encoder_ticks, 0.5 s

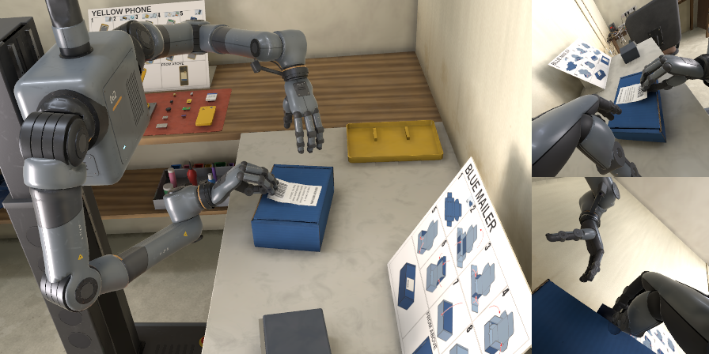R joints -7 20 -61 101 -109 -64 111, 415 27 895, 93 2 -36, 36 -1 93, 0, tips 17 41 122, 24 54 124, 6 53 123, -13 50 120. L joints 25 70 -25 128 89 -69 -13, 470 172 944, -11 2 -99, -42 90 6, 96, tips 17 13 122, 29 -106 123, 6 -107 124, -18 -107 121. Torso joints 638. Base. Camera 579 -1117 1686, -13 82 -55, 99 9 -10
1969,2278,1355,3195,803,1315,3307,0,17,41,122,24,54,124,6,53,123,-13,50,120,2333,2844,1769,3499,3059,1266,1905,96,17,13,122,29,-106,123,6,-107,124,-18,-107,121,638,0,0,2048

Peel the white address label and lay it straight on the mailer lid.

1968,2288,1354,3207,807,1333,3279,0,18,51,118,23,47,121,6,50,122,-13,51,120,2332,2844,1769,3499,3060,1266,1905,96,17,13,122,29,-106,124,6,-106,125,-18,-107,121,638,0,0,2048
